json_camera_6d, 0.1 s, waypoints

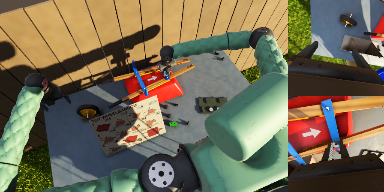R 153 -154 1383, 8 49 87, 93 -35 12, 23. L -450 47 1052, 8 50 86, 93 -34 11, 110. Base. Camera 1303, -8 -50 -87
{"right": {"position": [0.153, -0.154, 1.383], "rotation": [-0.363, -0.795, 0.486, 0.929, -0.352, 0.117], "gripper": 0.023}, "left": {"position": [-0.450, 0.047, 1.052], "rotation": [-0.348, -0.799, 0.491, 0.934, -0.338, 0.112], "gripper": 0.110}, "base": [0.000, 0.000, 0.000]}

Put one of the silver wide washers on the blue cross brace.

{"right": {"position": [0.158, -0.143, 1.377], "rotation": [-0.359, -0.796, 0.487, 0.930, -0.349, 0.115], "gripper": 0.000}, "left": {"position": [-0.450, 0.047, 1.052], "rotation": [-0.348, -0.799, 0.490, 0.934, -0.338, 0.113], "gripper": 0.110}, "base": [0.000, 0.000, -0.001]}
